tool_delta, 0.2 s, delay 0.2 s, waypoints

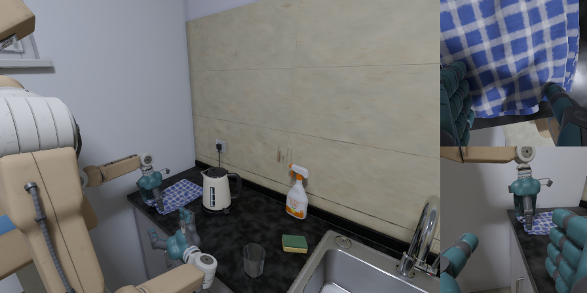R -224 589 697, -59 4 81, 81 0 59, 109, tips 0 -69 181, 43 66 184, 14 66 184, -14 66 184, -43 66 184. L -380 681 1019, 9 99 5, 59 -1 -81, 121, tips 0 65 188, 43 -81 187, 14 -81 187, -14 -81 187, -43 -81 187. Camera 1515, -1 34 94, 100 3 0

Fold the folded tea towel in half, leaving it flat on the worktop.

R500501500500500500501t500499500i500500500m500500500r500500500l500500499 L497504511503501499506t500513496i500499498m500499498r500499498l500499498
